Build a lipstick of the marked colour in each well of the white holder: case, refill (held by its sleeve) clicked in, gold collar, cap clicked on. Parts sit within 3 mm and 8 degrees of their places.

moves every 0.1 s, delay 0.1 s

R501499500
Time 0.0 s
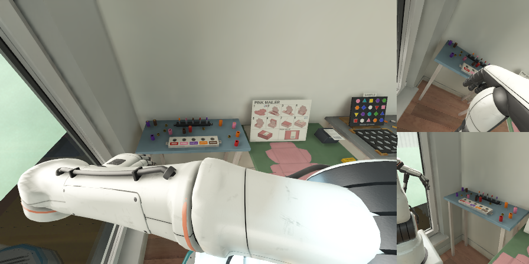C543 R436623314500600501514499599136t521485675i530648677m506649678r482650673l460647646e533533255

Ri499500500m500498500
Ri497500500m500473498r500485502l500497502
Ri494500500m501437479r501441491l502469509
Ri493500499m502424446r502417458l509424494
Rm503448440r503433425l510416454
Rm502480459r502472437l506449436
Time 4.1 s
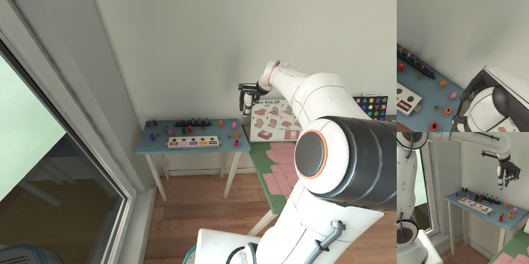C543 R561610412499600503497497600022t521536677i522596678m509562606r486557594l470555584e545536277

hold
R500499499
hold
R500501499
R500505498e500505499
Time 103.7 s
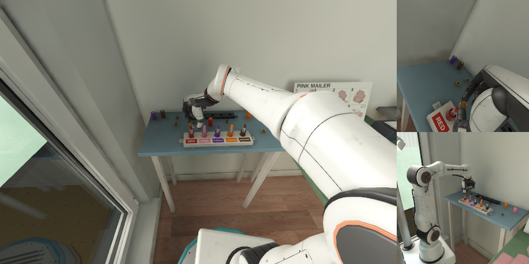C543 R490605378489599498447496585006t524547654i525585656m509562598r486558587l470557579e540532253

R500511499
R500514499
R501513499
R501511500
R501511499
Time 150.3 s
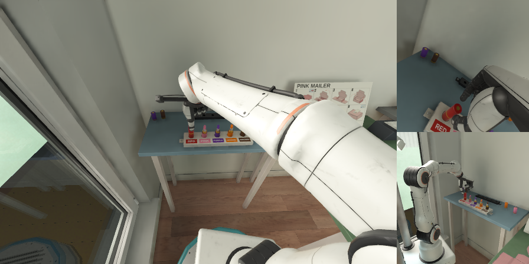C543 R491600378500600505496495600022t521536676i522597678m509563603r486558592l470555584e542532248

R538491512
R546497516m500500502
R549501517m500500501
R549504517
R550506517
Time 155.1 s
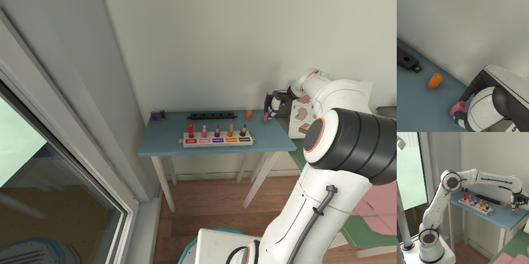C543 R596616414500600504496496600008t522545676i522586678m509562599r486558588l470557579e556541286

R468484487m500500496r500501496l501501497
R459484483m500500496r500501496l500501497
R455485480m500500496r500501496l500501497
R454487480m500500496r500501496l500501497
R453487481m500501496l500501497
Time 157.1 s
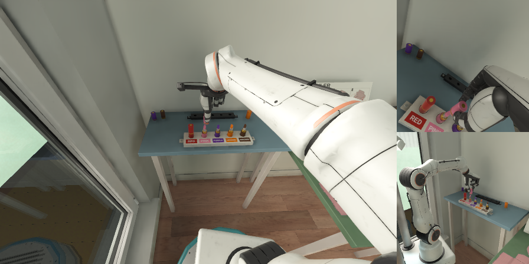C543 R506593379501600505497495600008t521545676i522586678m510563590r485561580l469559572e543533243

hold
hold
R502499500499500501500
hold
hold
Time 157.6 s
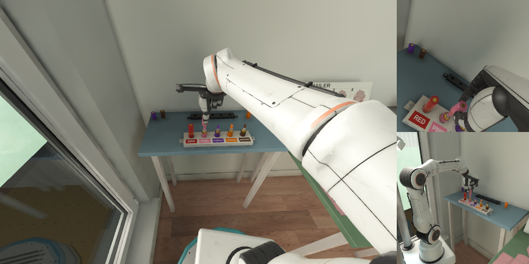C543 R506594378500600504497496600008t521545676i522586678m510563590r485561580l469559572e543533244

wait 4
R501500500
hold
hold
R501499499
R501501499501500500500t503521494i504479493m500501499
R501503499t503524493i504477492
R501508499501500500500t503525492i504476491r500501499
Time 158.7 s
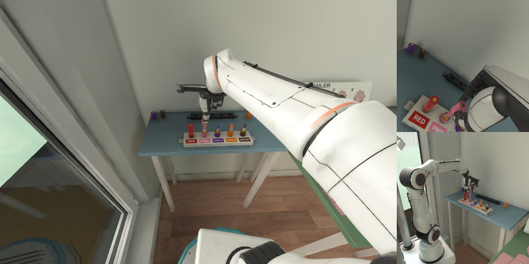C543 R506595378500600504497496600008t522546676i523586678m510564589r485561580l469559572e543533243

R501514499
R501517499
R501517500
R501515500
R501512499
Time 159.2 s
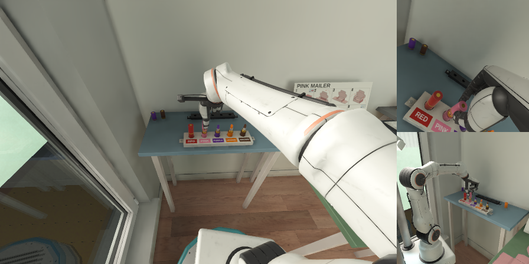C543 R506603378500600505497495600008t521546676i522586678m510564589r486561579l469559572e543533243

R500509499
R500508499
R501508500
R501508500
R501509499
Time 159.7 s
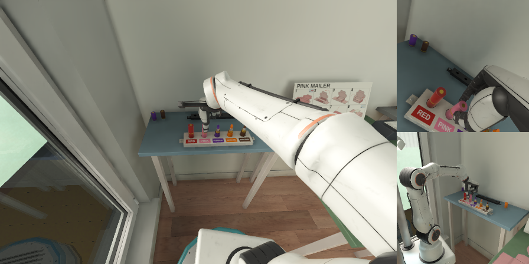C543 R506607379500600506497494600008t521546676i522586678m510564589r486561579l469559572e543533244

hold
hold
hold
R501503500t502518494i503482494
R501500500t501506498i501494498
R501500500t500499500i500501500
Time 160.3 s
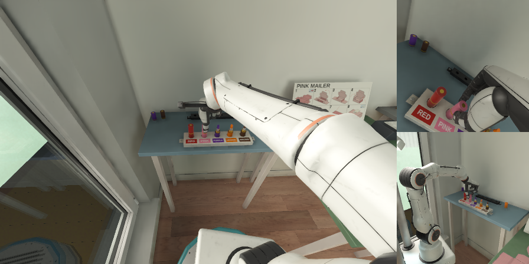C543 R506607379500600505497495600008t521546676i522586678m510564589r486561579l469559572e543533244

Rt500499500i500501500
R501500499t500499500i500501500
Rt500498500i500502500
Rt500495500i499505500m500499502r500499502l500499502
Rt500492500i499509500m500501505r500500505
Rt500494500i499506500m500499506r500498505l501497507
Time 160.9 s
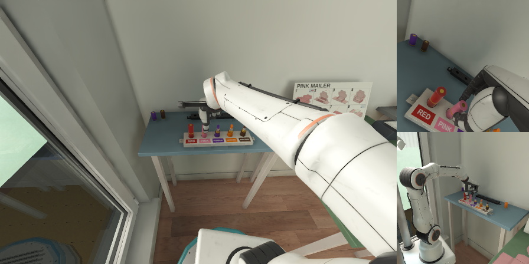C543 R506607378500600505497495600016t521540676i522592678m510564590r486560581l469559573e543533243

Rm499498510r500495506l501498505
Rm499499506r500497506l502497505
R501498500m499502505r500498505l501498504
R501490500m500500503
R500480500m500500503r500500503l500500502
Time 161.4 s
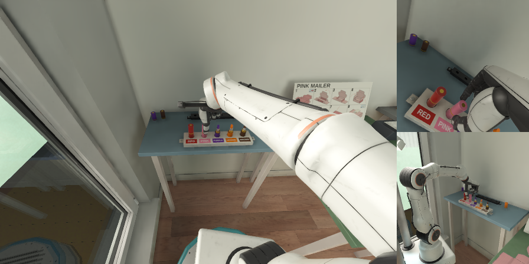C543 R506607378500600505497495600023t521536676i521597678m509563601r486556590l470554581e543533243

R496472502500499500500m500500503l501501502
R489470505500497500500m500500503r500501502
R476475512500496500500r500501502l500501502
R464484519500496500500
R456493525499496500500m500500501
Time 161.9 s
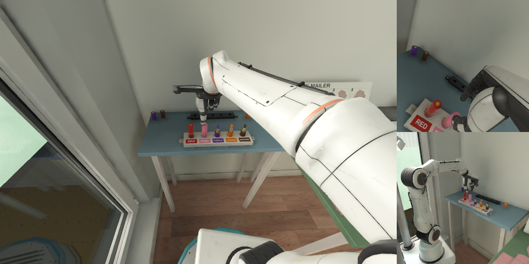C543 R499593382500600505493495600023t521536676i521597678m509562605r486557593l470555584e540532251

R453498526500495500500
R453502526500495501500
R452504526501495501500
R452506527501495501500
R452506526501495501500
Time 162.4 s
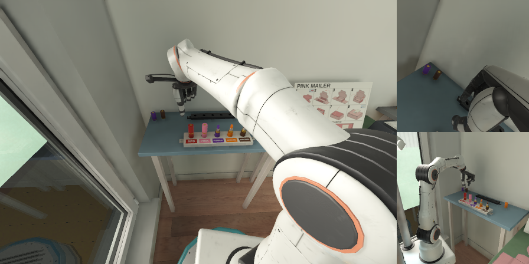C543 R473593397501600504484496599023t521536676i521597678m509562605r486557594l469555585e529535272

R453506526501495502500
R453507526501495502500
R454509526501495501500
R454512526501495501500
R457518523501495502500
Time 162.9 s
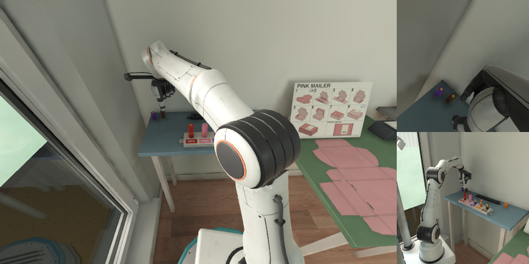C543 R450597410500600503476497597023t521536676i521597678m509562605r486557594l469555585e517543289

R464521520501497502500
R477521513
R490517506
R498508502
R501502500
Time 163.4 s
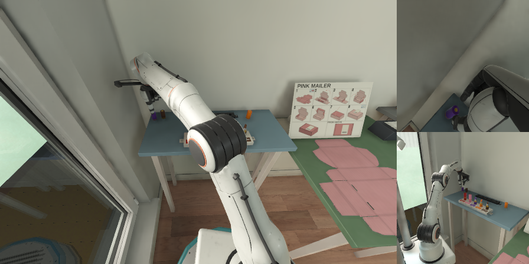C543 R434609419500600503471497596023t521536676i521597678m509562605r486557594l469555585e507554301

hold
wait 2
R501498499
hold
R501497499
hold
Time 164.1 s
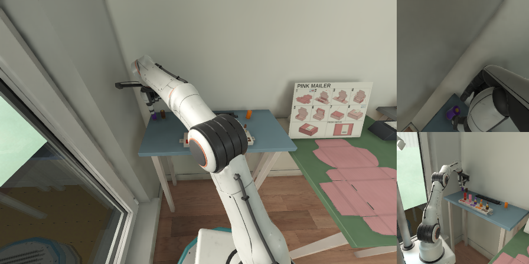C543 R433609419499600504471496596023t521536676i521597678m509562605r486557594l469555585e507554300

hold
hold
R502505499
R503511499
R502515500
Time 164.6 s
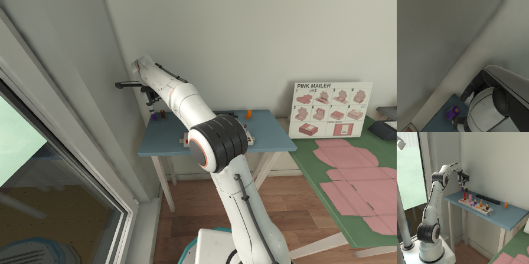C543 R434610419499600504471496596023t521536676i521597678m509562605r486557594l469555585e507554300

R501516500t500502500i500497500
R501514499t500504500i500495500
R501509499t500504500i500495500
R501503499t500504500i500495500
R501501499t500503500i500495500
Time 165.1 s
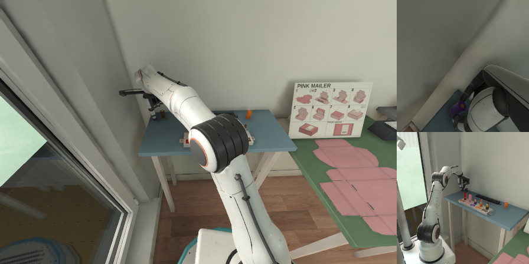C543 R434618419499600504471496596016t521540676i522593678m509562605r486557594l469555585e507553300

Rt500503500i500494500
Rt500503500i501494500
Rt500503500i501494500
Rt500502500i500496499
R501498499t501508498i501492497m500500497r500500497l501500497
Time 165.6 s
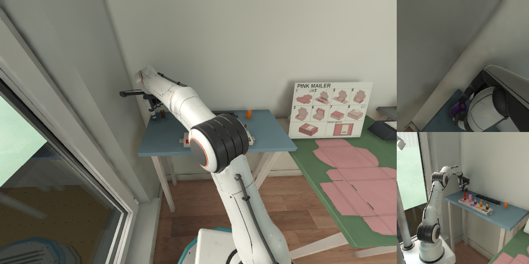C543 R434618419499600504471496596011t521542677i522586679m509562605r486557594l469555585e507553300

R502491498t501514496i502487495m500499495r500500496l501501496
R505482497t501515496i502487496m500500495r500500496
R515473493t501516496i502486496m500500495r500500496l501501496
R526471488m500500496r500500496
R536473483t502515496m500500496r500501496l501501497
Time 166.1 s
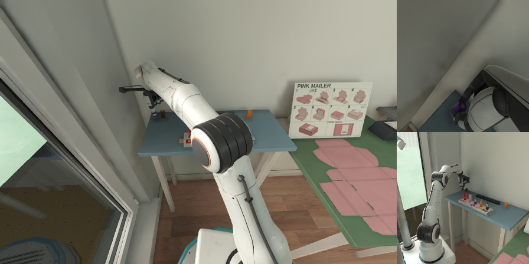C543 R438610417499600504471496596009t521543676i522585678m509562599r486557588l470557579e512549296

R543478480m500500496r500501496l500501497
R546483479m500500496r500501496l500501497
R547486478m500500496r499501496l500501497
R548488478m500500496r499501497l500501497
R547490478
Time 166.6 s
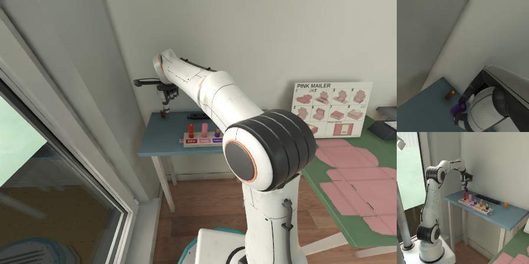C543 R462600407498600505471495596009t521543676i522585678m509563593r486559582l470558574e526537279

R547491479m500501497r500502498l500501498
R547491479
R547491478
R547491478
R548490478
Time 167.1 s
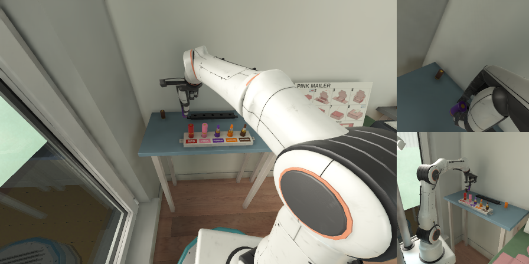C543 R484596397498600505471495596009t521543676i522585678m510564589r486560580l469560572e535533265

R549491479
R548491479
R548492479
R545495480
R541499482
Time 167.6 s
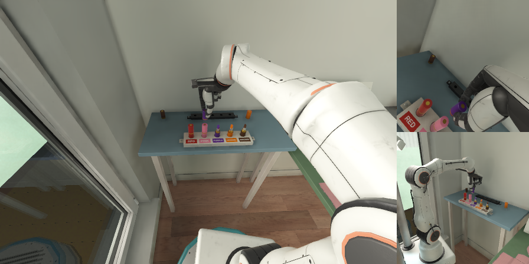C543 R512591384498600505471495596009t521543676i522585678m510564589r486560580l469560572e540533246

R529505487
R517509493t503515496r499501499
R508507498
R502502499500500499500
hold
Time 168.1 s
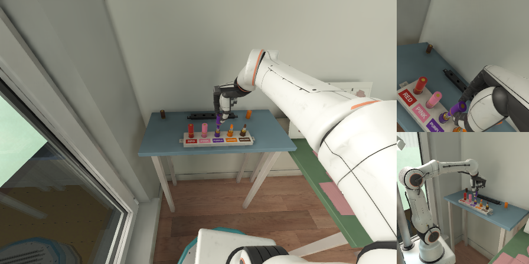C543 R523594379498600504471496596009t522543676i522585678m510564589r485561579l469560572e540533242

hold
R501499500
hold
R501501500t503522493i503480493
R501504501499500500500t503525492i504477491
R501509501t503525492i504476491
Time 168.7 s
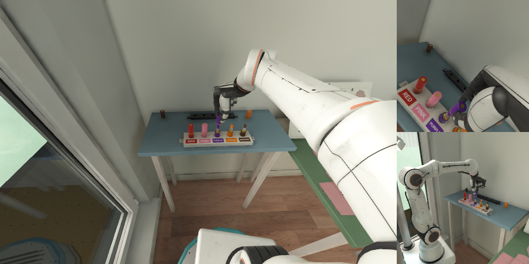C543 R523594379499600504471496596009t522544676i522585678m510564589r485561579l469560572e540533242

R500514500
R500517499
R500517500
R501514500
R501512499
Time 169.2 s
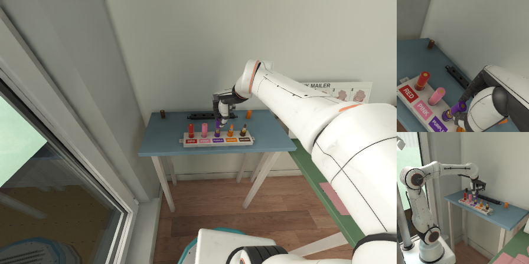C543 R523602379499600503471497596009t522544676i522584678m510564589r485561579l469560572e540533244

R501510499
R500508499
R500507500
R501508499
R501508499
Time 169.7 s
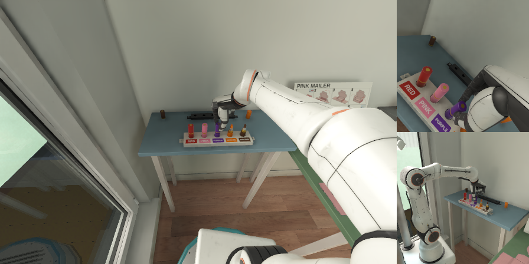C543 R522607380499600504471496596009t522544676i522584678m510564589r485561579l469560572e540533244

hold
hold
R501502500t503519495i503482494
R501499500t501506498i501494498
Rt500499500i500501500
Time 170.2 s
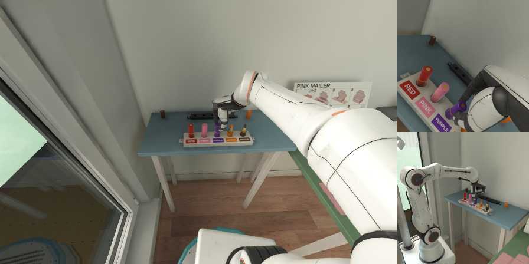C543 R523607380499600504471496596009t522544676i522585678m510564589r485561579l469560572e540533244

Rt500499500i500501500
R500499499t500499500i500501500
Rt500498500i500502500
Rt500495500i499507500m500499502r500499502l500499502
Rt500492500i499510500m500500503
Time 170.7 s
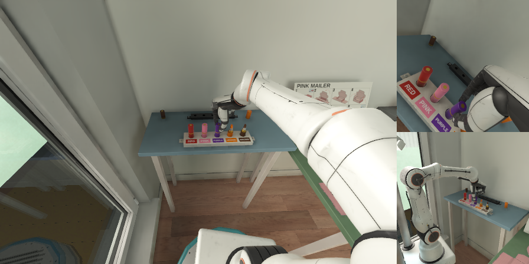C543 R523607379499600503471497596015t522540676i522589678m510563589r485561580l469560572e540533244

Rt500495500m499499510r500497508l501497507
Rt500499500i500503500m499499506r500498506l502496506
Rm500499510l501498507
R501498499m500500508r500500503l500501504
R501491500r500500503l500501504
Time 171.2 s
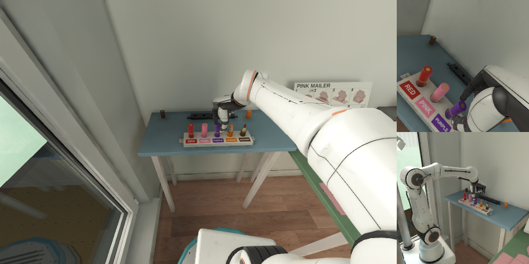C543 R523607379499600503471497596022t522536676i522597678m509561603r486558588l469556581e540533244

R501483500r500500503
R503478502r500500503
R507477505500502500500m500500501r500500503l501499501
R517484514500503500500
R528493523500504500500r500499502
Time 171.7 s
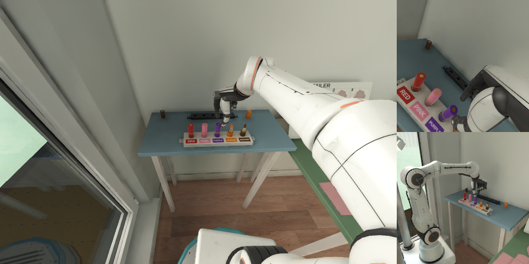C543 R526597383499600504473496596022t522536676i522597678m509561605r486558593l469556584e540533246

R535501529500505500500
R538505532500506500500
R538508532500506500500
R539510532501507500500
R538510532501507499500
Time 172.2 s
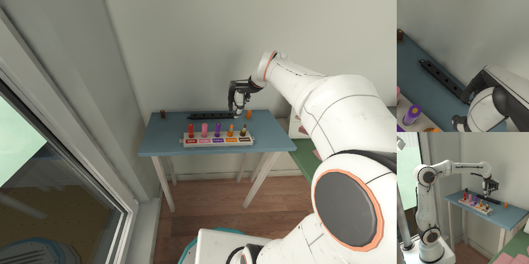C543 R544599397498600502482497598022t522536676i522597678m509561605r486557594l470555584e540533260

R538509531501506499500
R537509531501506499500
R539510532502506499500
R535510529502505499500
R531509526501505499500
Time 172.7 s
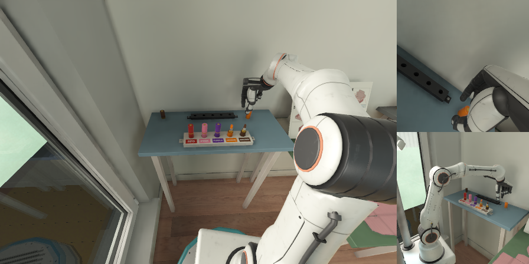C543 R566606416499600503494497600022t522536676i522597678m509561605r486557594l470555584e547537281

R523508519
R515508512
R507504504
hold
R499498499
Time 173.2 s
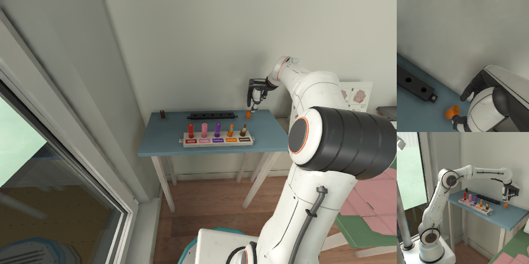C543 R574609422500600503496497600022t522536676i522597678m509561605r486557594l470555584e550540288

R499499500501500500500
R500499500
hold
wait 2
R499500499
hold
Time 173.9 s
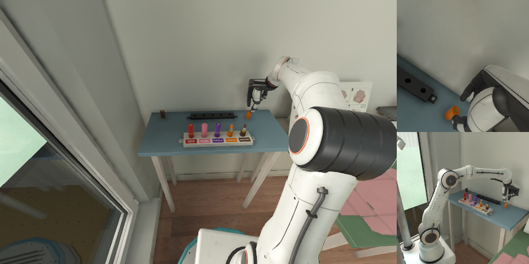C543 R573609422500600504496496600022t522536676i522597678m509561605r486557594l470555584e550540288

hold
hold
R500505498
R500511497
R500515498
R500515499t500502500i500496500
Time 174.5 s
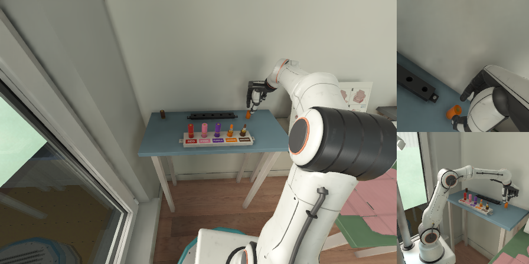C543 R573612422500600504496496600022t522536676i522597678m509561605r486557594l470555584e550540288

R500514498t500504500i500494500
R500508499i500494499
R500504499t499504500i500494499
Rt499503500i500495500
R500500499t500503500
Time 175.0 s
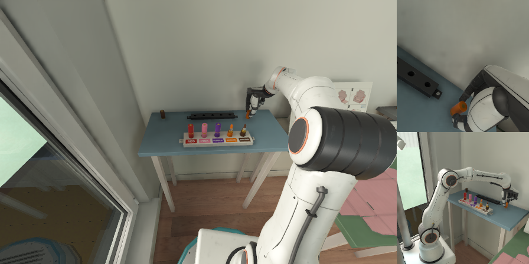C543 R573618422500600504496496600013t521541676i522589678m509562605r486557594l470555584e550540288

Rt500504500i500496500
Rt500504500i500495500
Rt500501499i500497499
R500498499t500507498i501492497m500500497r500501497l501500498
R499491497t501513497i502488496m500499495r500500496l501501496
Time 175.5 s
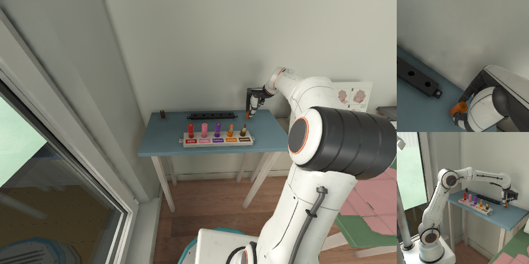C543 R573618422500600504496496600010t521542677i522586679m509562605r486557594l470555584e550540288

R496481494t501515496i502487496m500500495r500500496
R488474484i502487496m500500495r500500496l501501496
R479472473t501515496m500500495r500500496l501501497
R473473466i502486496m500500496r500501496l501501497
R470476462m500500496r500501496l500501497
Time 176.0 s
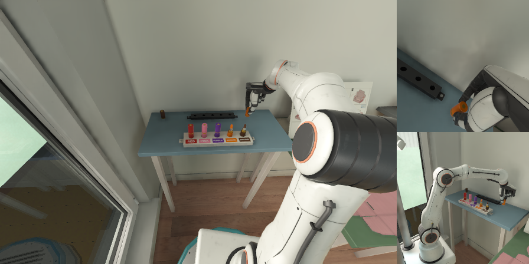C543 R567607414500600505497495600008t521544676i522585678m509562597r486557587l470557578e545536276

R469479460m500500496r500501496l500501497
R469480460m500500496r500501496l500501497
R468481459m500500496r500501497l500501497
R469482460
R470485462m500501497r499502498
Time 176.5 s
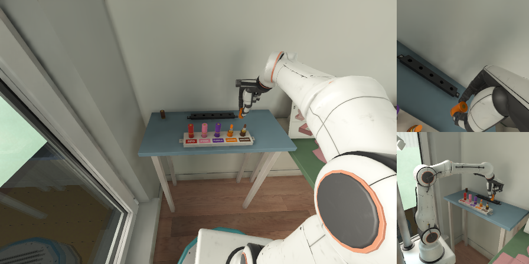C543 R550596393500600505497495600008t521544676i522585678m510562591r486558581l469559573e539532252

R472489465
R480498474
R488505484
R495506493
R499502498
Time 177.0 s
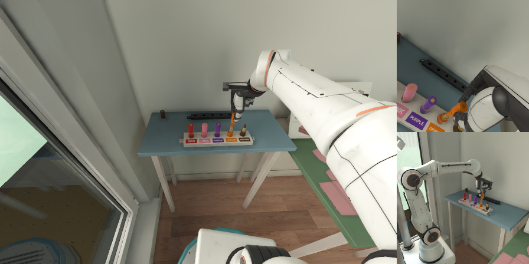C543 R539594379500600505497495600009t521544676i522585678m510563589r486560580l469559573e539533240

hold
hold
hold
R500502500t502517495i503483494m500501500r500501499
R499505501t503523493i504478492
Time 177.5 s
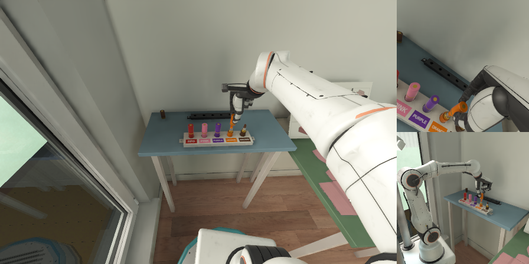C543 R538594379500600504497496600009t521544676i522585678m510563589r486560580l469559573e539533240

R499511500t503524493i504477492
R500516500t503525492
R500517500i504476491
R500516499
R500513499
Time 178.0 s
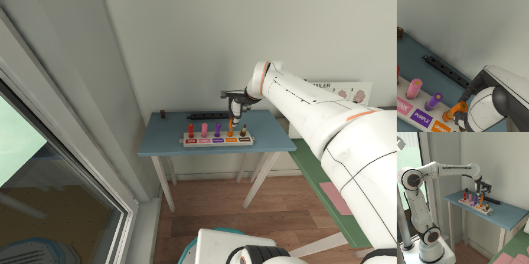C543 R538602380500600504496496600008t521545676i523585678m510564589r486561580l469559573e539533241

R501511499
R501509499
R501508500
R500508500
R500508499
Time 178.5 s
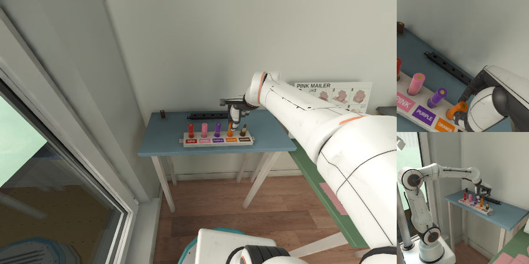C543 R538607380500600504496496600008t521545676i523585678m510564589r486561580l469559573e539533241

R501508499500500500500
R501508499
hold
hold
R500503499t501512497i501488496
R500500499t500499500i500499500
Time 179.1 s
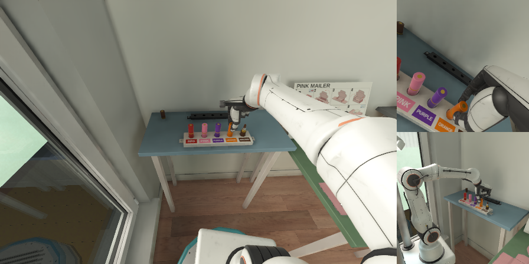C543 R538607380500600505496495600008t521545676i523585678m510564589r486561580l469559573e539533241

R500500500i500501500
Rt500499500i500501500
Rt500499500i500502500
Rt500498500i500502500
Rt500492500i499510500m500498506r500500504l500499502
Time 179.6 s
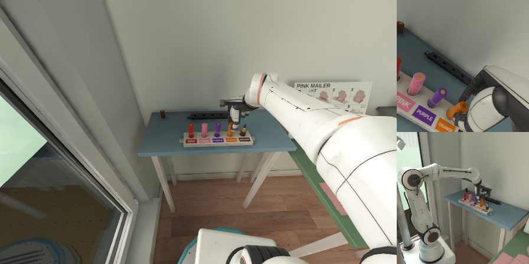C543 R538607380500600504496496600013t521542676i523588678m510564589r486561580l469559573e539533241

Ri499509500m500499506r500498505l501497508
Rt500496500i499506500m499499511r500496506l500499506
Rm499500506r500498507l500499503
Rm499501505r500499506l500500502
R501498499m500500503r500500506l501500502
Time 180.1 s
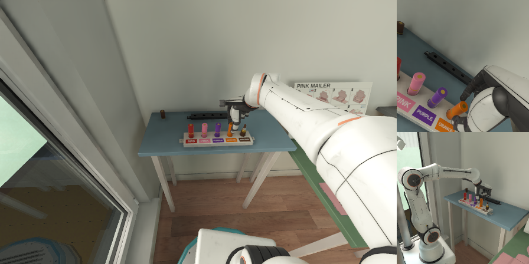C543 R538607380500600504496496600023t521535676i522597678m509562600r486557590l469557580e539533241

R501491499m500500503r500500503l501500502
R500483500m500500503r500500502l501500502
R497477501500501500500m500500503r500500501l500500502
R492476504500502501500r500500501l500500502
R479482509500504502500m500500502l500499502
